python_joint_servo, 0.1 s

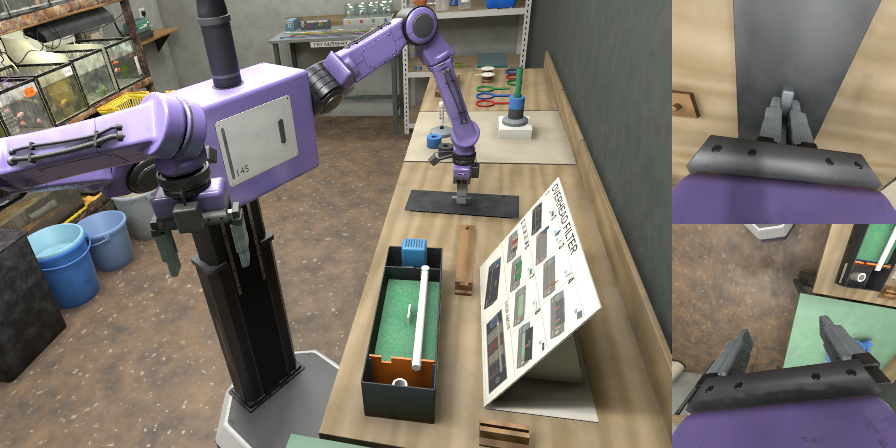R joints 155 71 46 119 74 121 -139, 400 -311 379, 0 0 -100, 64 76 0, 94. L joints 143 54 -38 100 -18 -23 -7, 280 587 24, 0 0 -100, -46 89 0, 13. Torso joints 835. Base. Camera 975 -568 791, -63 57 -53, 71 70 -10
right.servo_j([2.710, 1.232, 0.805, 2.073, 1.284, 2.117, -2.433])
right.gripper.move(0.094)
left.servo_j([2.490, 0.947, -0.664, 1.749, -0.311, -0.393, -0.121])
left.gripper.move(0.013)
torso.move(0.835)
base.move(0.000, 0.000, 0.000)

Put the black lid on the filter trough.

right.servo_j([2.711, 1.234, 0.803, 2.074, 1.282, 2.119, -2.434])
left.servo_j([2.538, 0.920, -0.699, 1.776, -0.298, -0.406, -0.124])
left.gripper.move(0.001)
